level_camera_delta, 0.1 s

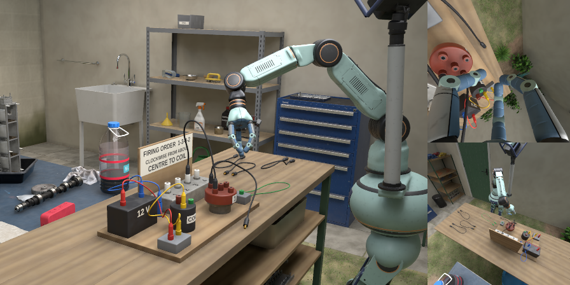R 114 396 1540, 12 82 -56, 6 -57 -82, 20, tips 0 -34 147, 9 5 147, -9 5 147. Base. Camera 1491, 1 24 97, 100 -3 0

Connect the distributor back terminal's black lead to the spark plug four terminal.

R506515487513480508499t500500500i500499500m500500500 B500500500
